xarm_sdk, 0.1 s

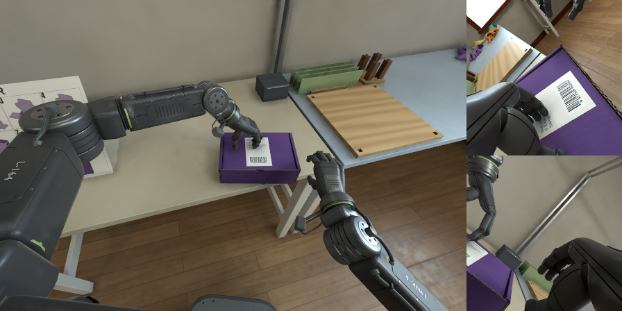R 454 -165 949, 72 5 -69, 69 6 72, 34, tips 13 15 104, 18 62 105, 3 63 105, -11 62 103, -23 65 92. L 552 10 910, -1 4 -100, -25 97 4, 48, tips 12 -9 105, 16 -69 105, 3 -70 106, -10 -70 102, -23 -72 92. Base. Head 5 50. Camera 127 6 1379, 63 6 -77, 10 -100 0
right.set_servo_cartesian([453.7, -164.6, 949.1, 133.6, 0.1, 94.5])
right.set_gripper_position(364)
right.move_thumb(12.6, 15.4, 104.4)
right.move_index(17.9, 62.3, 105.4)
right.move_middle(3.4, 62.7, 105.1)
right.move_ring(-10.7, 62.4, 102.5)
right.move_little(-23.1, 65.0, 92.0)
left.set_servo_cartesian([552.4, 9.7, 910.3, 177.9, 0.2, -165.6])
left.set_gripper_position(504)
left.move_thumb(12.5, -8.8, 104.7)
left.move_index(16.2, -68.6, 105.2)
left.move_middle(2.6, -69.9, 105.6)
left.move_ring(-10.5, -70.4, 102.0)
left.move_little(-22.7, -71.5, 91.9)
base.move(0.0, 0.0, 0.0)
head.move(5.5, 50.4)

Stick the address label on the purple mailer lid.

right.set_servo_cartesian([443.3, -137.5, 916.8, 139.8, -0.1, 95.0])
right.set_gripper_position(273)
right.move_thumb(13.2, 21.0, 103.4)
right.move_index(17.9, 59.3, 104.9)
right.move_middle(3.4, 61.2, 104.6)
right.move_ring(-10.7, 59.8, 102.4)
right.move_little(-23.0, 62.5, 91.9)
left.set_servo_cartesian([539.8, 32.5, 947.9, 177.1, 0.1, -165.0])
left.set_gripper_position(519)
left.move_thumb(12.5, -9.0, 103.8)
left.move_index(15.9, -67.7, 105.2)
left.move_middle(1.6, -73.8, 106.6)
left.move_ring(-10.5, -70.2, 102.0)
left.move_little(-22.7, -71.5, 92.0)
base.move(0.2, 0.1, 0.0)
